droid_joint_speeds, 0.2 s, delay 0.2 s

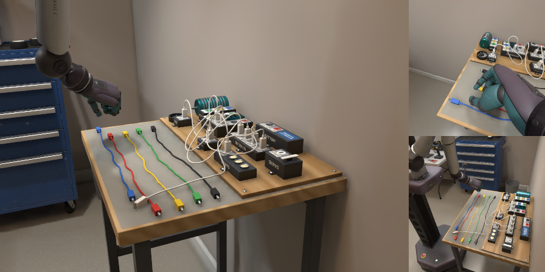R joints 1 49 22 135 -5 -46 24, 407 210 895, 1 53 -85, 100 -1 1, 8, tips 15 31 125, 16 63 125, 6 44 74, -10 40 66, -21 39 60. Torso joints 752. Base. Camera 265 -842 1190, 36 87 -34, 92 -39 -2

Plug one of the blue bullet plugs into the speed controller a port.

[-0.06, 0.15, -0.02, -0.06, 0.02, -0.09, -0.03, 0.92, 0.000, 0.000, 0.000, 0.000, 0.000, 0.000, 0.000, 0.000, 0.000, 0.000, 0.000, 0.000, 0.000, 0.000, 0.000, 0.000, 0.000, 0.000, 0.00]
